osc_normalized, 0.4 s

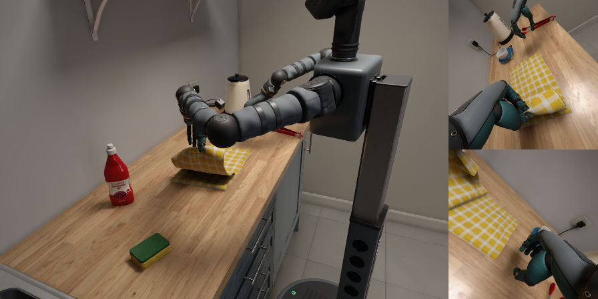R 437 -128 126, -1 0 -100, 95 31 -1, 37, tips 15 21 124, 21 73 126, 4 73 126, -12 74 122, -28 76 109. L 443 220 158, -6 13 -99, -42 89 14, 1, tips 14 -33 125, 19 -48 125, 4 -50 126, -13 -47 122, -28 -49 109. Camera -202 962 639, 53 -72 -45, -82 -58 -4

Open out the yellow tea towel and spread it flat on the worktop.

[-0.028, 0.376, -0.166, 0.003, -0.002, 0.024, 0.23, 0.000, 0.000, 0.000, 0.000, 0.000, 0.000, 0.000, 0.000, 0.000, 0.000, 0.000, 0.000, 0.000, 0.000, 0.000, -0.115, 0.482, -0.334, 0.028, 0.013, 0.012, 1.00, 0.000, 0.000, 0.000, 0.000, 0.000, 0.000, 0.000, 0.000, 0.000, 0.000, 0.000, 0.000, 0.000, 0.000, 0.000]
